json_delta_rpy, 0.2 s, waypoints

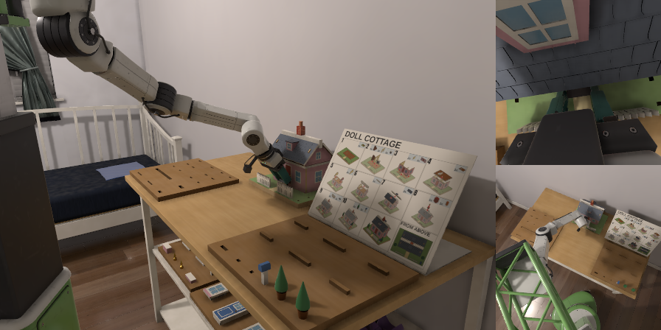R 709 -538 857, 31 -48 -82, -84 -54 0, 41. Base. Camera -625 -454 1314, 96 3 -29, 2 -100 -3

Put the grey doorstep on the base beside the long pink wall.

{"arm": {"position": {"x": 0.7, "y": -2.1, "z": -0.4}, "rotation": {"roll": 0.0, "pitch": 0.2, "yaw": 0.4}, "grip": 0.33}, "base": {"forward": 0.0, "left": 0.0, "turn_left": 0.1}}
